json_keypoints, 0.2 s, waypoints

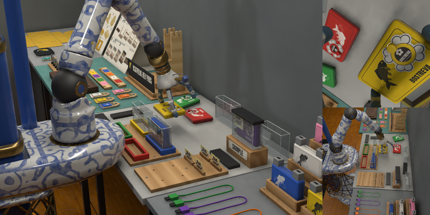R 506 185 110, 34 0 -94, -94 3 -34, 134, tips 0 -72 148, 65 36 146, -68 38 146. Base. Camera -233 -1471 780, 35 87 -35, 92 -39 -4
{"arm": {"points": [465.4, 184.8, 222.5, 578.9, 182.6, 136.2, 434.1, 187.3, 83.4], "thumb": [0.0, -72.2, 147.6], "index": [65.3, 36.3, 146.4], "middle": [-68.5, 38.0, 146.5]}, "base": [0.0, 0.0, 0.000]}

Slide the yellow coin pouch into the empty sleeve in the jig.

{"arm": {"points": [467.8, 184.7, 250.7, 572.8, 173.1, 160.7, 443.5, 197.4, 114.7], "thumb": [0.0, -72.8, 147.8], "index": [60.6, 35.5, 147.5], "middle": [-63.8, 37.2, 147.8]}, "base": [0.0, -0.1, 0.000]}
